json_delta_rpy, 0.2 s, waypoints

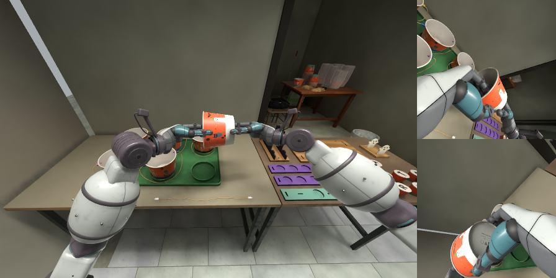R 736 -100 1108, 0 100 -1, 93 0 -38, 111, tips 21 -8 154, 30 124 155, 6 123 155. L 666 10 1139, 16 -99 -5, -91 -17 37, 27, tips 22 -33 154, 33 -79 155, 9 -81 155. Base. Head 0 35. Camera 223 -1 1415, 82 0 -57, 0 -100 0

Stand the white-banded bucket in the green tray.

{"right": {"position": {"x": -0.3, "y": 0.6, "z": 0.2}, "rotation": {"roll": -0.1, "pitch": 0.0, "yaw": 0.0}, "grip": 0.80, "thumb": {"thumb_x": -0.3, "thumb_y": 8.1, "thumb_z": 1.9}, "index": {"index_x": 0.0, "index_y": -3.7, "index_z": 0.9}, "middle": {"middle_x": 0.0, "middle_y": -4.7, "middle_z": 0.3}}, "left": {"position": {"x": 1.0, "y": -5.0, "z": 0.0}, "rotation": {"roll": 0.0, "pitch": 0.0, "yaw": 0.1}, "grip": 0.15, "thumb": {"thumb_x": 0.0, "thumb_y": -5.0, "thumb_z": 0.0}, "index": {"index_x": 0.0, "index_y": 6.0, "index_z": 0.0}, "middle": {"middle_x": 0.0, "middle_y": 5.0, "middle_z": 0.0}}, "base": {"forward": -0.1, "left": 0.1, "turn_left": 0.0}}
